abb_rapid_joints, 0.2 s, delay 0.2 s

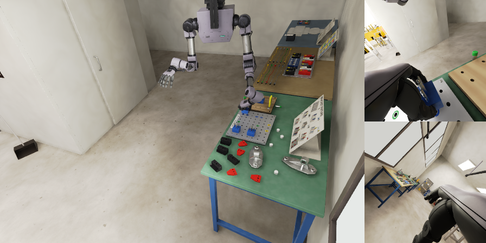R joints 0 0 120 -14 -52 5, 535 -313 405, 51 -19 -84, 85 -7 53, 96, tips 15 -12 123, 26 105 124, 5 106 125, -16 106 122, -40 102 103. L joints 8 9 67 40 -100 -105, 301 272 58, -25 7 -97, 26 97 0, 50, tips 15 -14 124, 23 -79 125, 5 -79 125, -12 -43 56, -28 -40 51. Torso joints 767. Base. Camera 1901 277 1152, -75 -29 -60, -26 96 -13
T_ROB_R: MoveAbsJ [0.0,0.0,120.1,-14.2,-52.0,5.4], vmax, fine, tool0;
T_ROB_R: g_MoveTo 96.0;
T_ROB_R: Set_thumb [15.0,-12.1,123.1];
T_ROB_R: Set_index [25.9,105.4,124.4];
T_ROB_R: Set_middle [5.0,106.3,125.3];
T_ROB_R: Set_ring [-16.1,106.2,121.7];
T_ROB_R: Set_little [-39.7,102.0,103.2];
T_ROB_L: MoveAbsJ [7.5,9.2,66.6,40.1,-99.5,-105.4], vmax, fine, tool0;
T_ROB_L: g_MoveTo 50.1;
T_ROB_L: Set_thumb [15.0,-13.9,124.4];
T_ROB_L: Set_index [23.4,-78.9,125.5];
T_ROB_L: Set_middle [5.0,-79.1,125.4];
T_ROB_L: Set_ring [-11.8,-43.3,55.6];
T_ROB_L: Set_little [-27.8,-40.4,50.6];
Set_torso [767.5];
Set_base [0.0,0.0,0.0];

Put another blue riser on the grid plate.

T_ROB_L: MoveAbsJ [9.4,9.7,60.9,42.2,-97.1,-108.3], vmax, fine, tool0;
T_ROB_L: g_MoveTo 34.9;
T_ROB_L: Set_thumb [18.0,-44.8,117.3];
T_ROB_L: Set_index [22.4,-63.8,122.4];
T_ROB_L: Set_middle [5.0,-63.0,121.3];
T_ROB_L: Set_ring [-11.6,-42.7,55.8];
T_ROB_L: Set_little [-27.5,-40.2,50.9];
